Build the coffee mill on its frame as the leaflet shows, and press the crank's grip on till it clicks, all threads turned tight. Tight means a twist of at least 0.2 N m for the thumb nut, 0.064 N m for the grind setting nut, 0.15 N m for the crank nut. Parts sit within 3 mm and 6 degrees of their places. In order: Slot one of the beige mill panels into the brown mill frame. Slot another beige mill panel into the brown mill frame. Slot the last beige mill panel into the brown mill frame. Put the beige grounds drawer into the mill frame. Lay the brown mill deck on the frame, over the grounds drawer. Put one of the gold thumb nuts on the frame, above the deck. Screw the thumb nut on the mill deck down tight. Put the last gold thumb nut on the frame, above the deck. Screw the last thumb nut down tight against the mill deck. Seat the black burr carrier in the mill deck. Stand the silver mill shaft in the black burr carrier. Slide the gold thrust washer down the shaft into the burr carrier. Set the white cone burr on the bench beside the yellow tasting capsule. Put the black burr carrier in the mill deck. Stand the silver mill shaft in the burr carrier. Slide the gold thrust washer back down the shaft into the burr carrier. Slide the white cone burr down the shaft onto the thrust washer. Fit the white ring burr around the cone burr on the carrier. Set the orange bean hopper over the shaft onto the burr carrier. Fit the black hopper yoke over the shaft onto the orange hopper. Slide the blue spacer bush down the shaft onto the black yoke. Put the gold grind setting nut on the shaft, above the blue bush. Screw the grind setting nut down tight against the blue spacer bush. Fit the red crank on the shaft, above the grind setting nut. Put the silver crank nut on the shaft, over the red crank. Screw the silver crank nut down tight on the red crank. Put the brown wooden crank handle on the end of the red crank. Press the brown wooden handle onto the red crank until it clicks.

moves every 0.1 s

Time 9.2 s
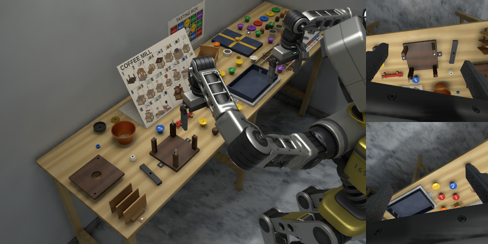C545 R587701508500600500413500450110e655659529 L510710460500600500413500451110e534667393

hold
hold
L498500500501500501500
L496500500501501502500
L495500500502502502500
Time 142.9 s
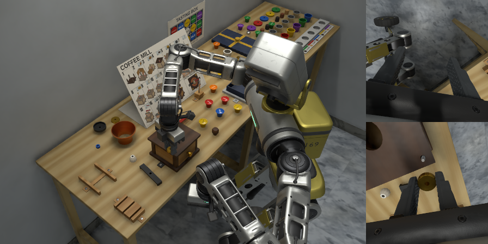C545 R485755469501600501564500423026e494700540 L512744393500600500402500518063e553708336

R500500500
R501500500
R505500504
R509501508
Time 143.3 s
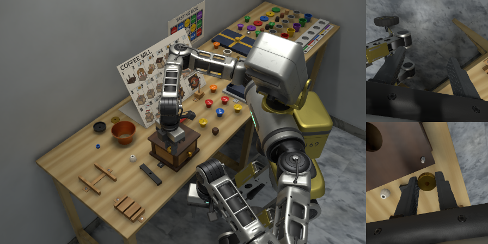C545 R485755470501600501563500423026e494700541 L512744393500600500402500518063e553708336

R510501509
R510502508
R506503506
R503504503
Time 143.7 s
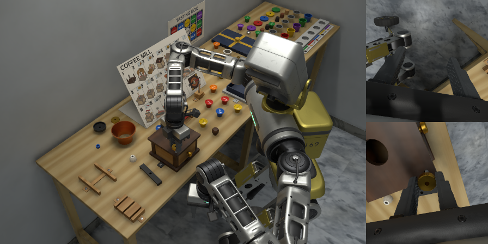C545 R489756473500600500563500423026e495700545 L512744393500600500402500518063e553708336

R501505501
R501507500
R500508500
R500508500
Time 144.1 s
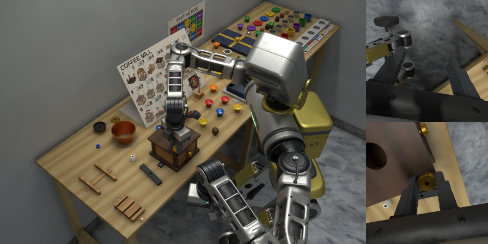C545 R490759473501600501563500423026e495702545 L512744393500600500402500518063e553708336

hold
R500501500
hold
hold
R500501500500524501500
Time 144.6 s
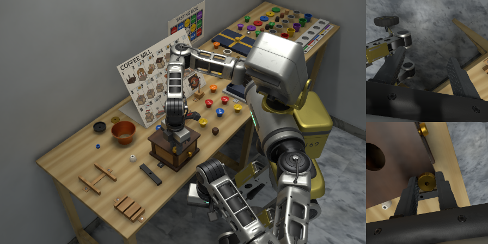C545 R490760473501600500560500420026e495703545 L512744393500600500402500518063e553708336

R500501500500548501500
R500501500500556500500e500497499
R500501500500557500500
R500501500500558500500
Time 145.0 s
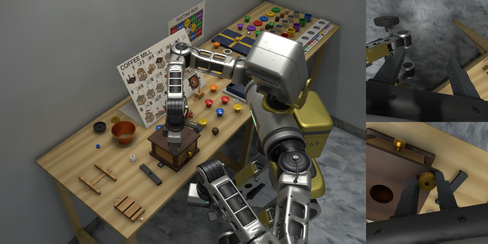C545 R490760473500600500480500402026e495702545 L512744393500600500402500518063e553708336

R500501500500558500500e501496501
R500501500500558500500
R500501500500558500500
R500501500500558500500
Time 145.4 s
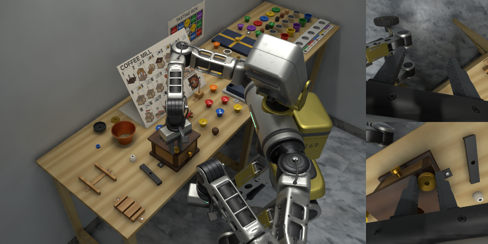C545 R490760473500600500412500452026e496700545 L512744393500600500402500518063e553709336

R500501500500557500500
R500501501500557500500
R500501501500558500500e500495498
R500501501500558500500
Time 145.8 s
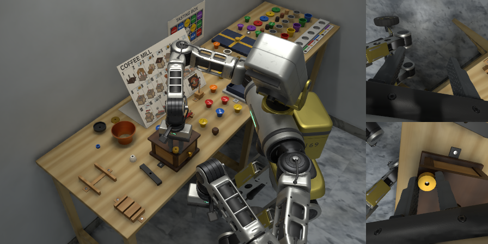C545 R490760473500600500407500536026e496699545 L512744393500600500402500518063e553709336

R500501500500557500500
R500501500501557499500
R500501500500558499500
R500501500500558500500e501493501
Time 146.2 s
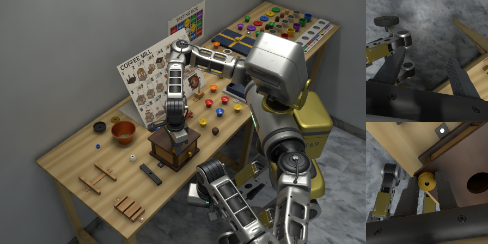C545 R489760473500600500467500594026e496699545 L512744393500600500402500518063e553709336

R500501500500558500500
R500501500500558500500
R500501500500557500500
R500501500500557500500
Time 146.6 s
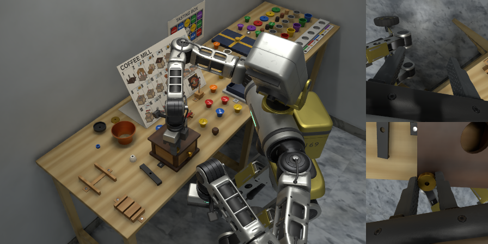C545 R489760473500600500550500586026e496696545 L512744393500600500402500518063e553709336

R500501500500558500500
R500501500500558500500
R500501500500553500500e500495497
R500501500500533500500
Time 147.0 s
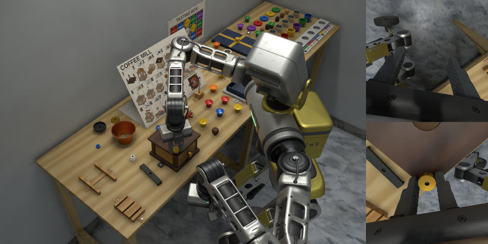C545 R490760473500600500597500524026e496695544 L512744393500600500402500518063e553708336

R500501500500512500500
hold
hold
R500501500500500500510
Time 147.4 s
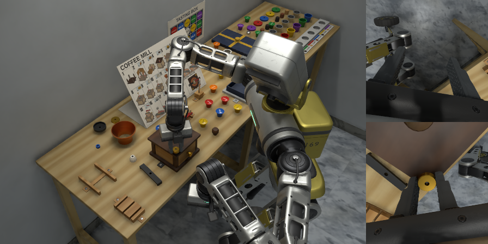C545 R490760473500600500598500519026e496694544 L512744393500600500402500518063e553708336

R500501500500500500508
hold
hold
R500499500500495500500
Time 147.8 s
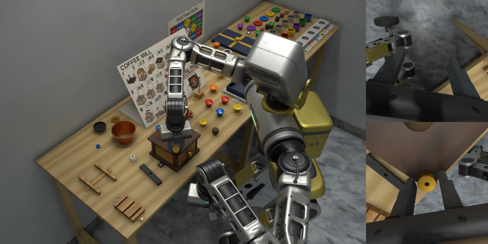C545 R490760473500600500598500520034e496694544 L512744393500600500402500518063e553708336

R500499500500475500500
R500500500500453500500
R500500500500443500500
R500500500500441500500
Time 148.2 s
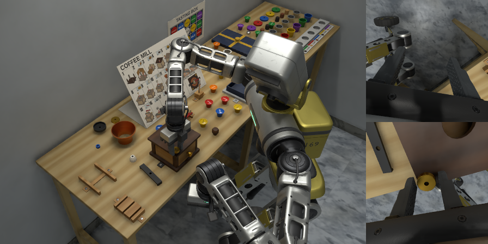C545 R490760473500600500563500578034e496696545 L512744393500600500402500518063e553708336

R499500500500440500500e500501499
R499500500500440500500
R500500500500441500500
R500500500500441500500
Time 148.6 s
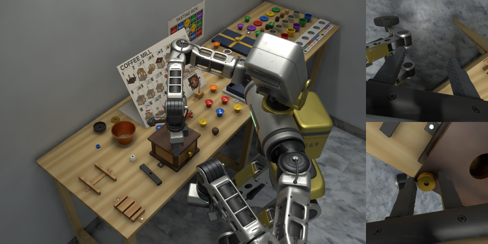C545 R489760473500600500478500598034e496697545 L512744393500600500402500518063e553709336

R500500500500440500500
R500500500500440500500
R500500500500441500500e500501501
R500500500499441500500
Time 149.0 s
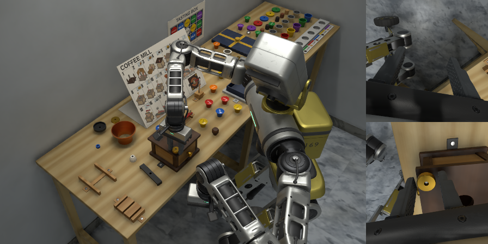C545 R489760473500600500410500544034e495699545 L512744393500600500402500518063e553709336

R501500500500441500500
R500500500500441500500
R500500499500440500500e500500501
R500500500500440500500
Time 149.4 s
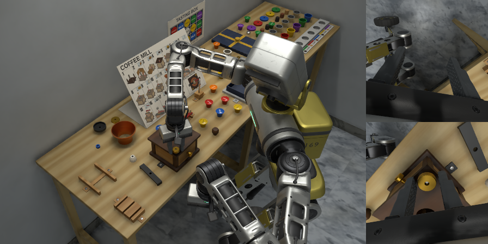C545 R490760473500600500410500457034e495700545 L512744393500600500402500518063e553709336

R500500500500441500500
R500500500500441500500
R500500500500441500500
R500500500500441500500
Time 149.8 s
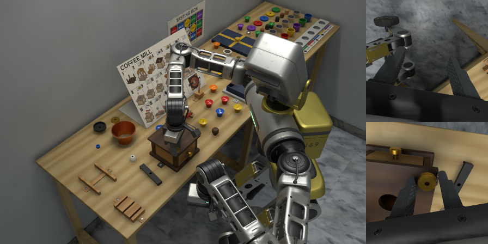C545 R490760473500600500477500403034e495702545 L512744393500600500402500518063e553709336

R500500500500441500500e500500500
R500500500500440500500
R500500500500440500500
R500501500500441500500
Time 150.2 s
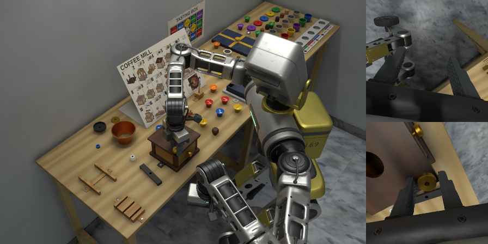C545 R490760473500600500561500421034e495703545 L512744393500600500402500518063e553709336

R500500500500441500500
R500500500501445500466e499499498
R500500500501465500500
R500500500500487500500
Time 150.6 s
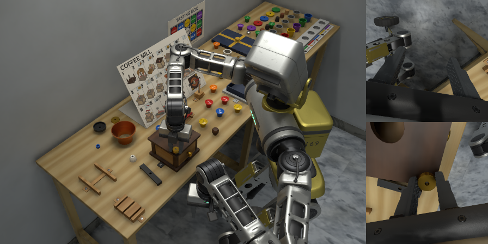C545 R490760473500600500596500474026e495703545 L512744393500600500402500518063e553708336

hold
R500501500500504500500
R500501500500525500500
R500501500500548500500
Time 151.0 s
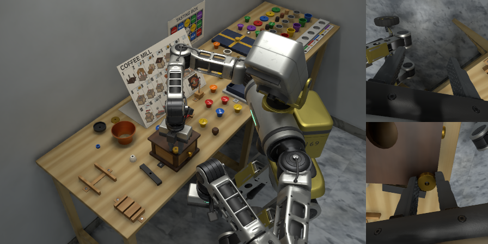C545 R490760473500600500587500451026e495703545 L512744393500600500402500518063e553708336

R500501500500558500500
R500501500500560500500e501495501
R500501500500560500500
R500501500500559500500
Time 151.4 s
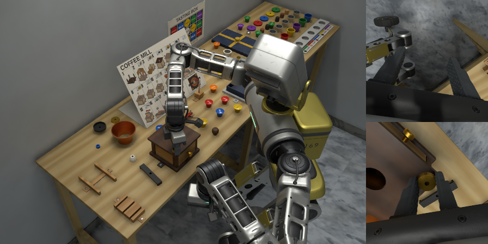C545 R490760473500600500516500401026e495702545 L512744393500600500402500518063e553709336

R500501500500559500500
R500501500500560500500
R500501500500560500500
R500501500500559500500
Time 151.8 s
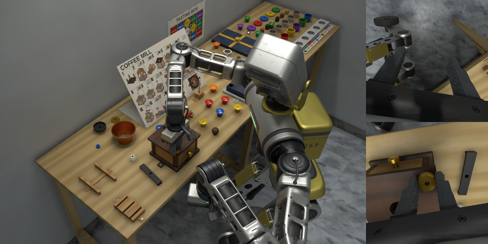C545 R490760473500600500433500426026e495701545 L512744393500600500402500518063e553709336

R500501500500559500500e500495499
R500501500500560500500
R500501500501560500500
R500501500500559500500
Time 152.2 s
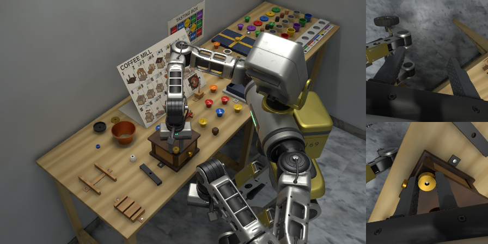C545 R490760473500600500400500506026e495700545 L512744393500600500402500518063e553709336

R500501500500559500500
R500501500500560500500e500496499
R500501500500560500500
R500501500500559500500
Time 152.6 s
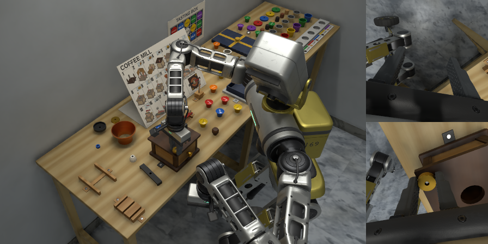C545 R490760473500600500442500582026e496699545 L512744393500600500402500518063e553708336

R500501500500559500500
R500501500500560500500e501494499
R500501500500560500500
R500501500500559500500
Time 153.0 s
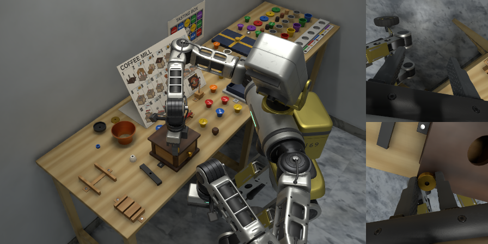C545 R490760473500600500528500596026e496697544 L512744393500600500402500518063e553709336

R500501500500559500500
R500501500500559500500
R500501500500560500500
R500501500500556500500e501493500
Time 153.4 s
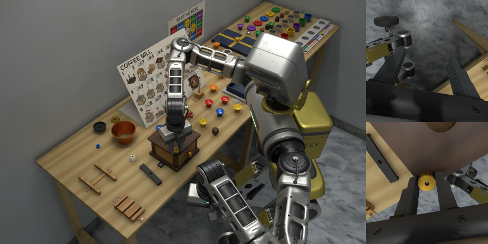C545 R490760473500600500592500539026e496696544 L512744393500600500402500518063e553709336

R500501500500535500500
hold
hold
hold
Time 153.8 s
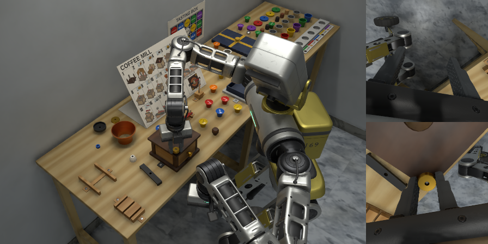C545 R490760473500600500598500519026e496694544 L512744393500600500402500518063e553709336

R500501500500500500510
R500501500500500500508
R500500500
hold
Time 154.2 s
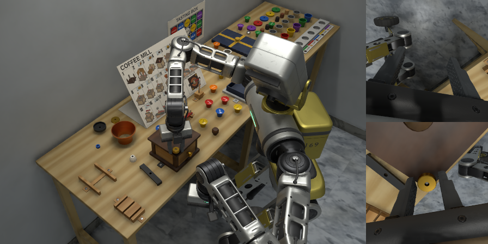C545 R490760473500600500598500519034e496694544 L512744393500600500402500518063e553709336

R500499500500486500500
R500500500500462500500
R500500500500446500500
R500500500500442500500
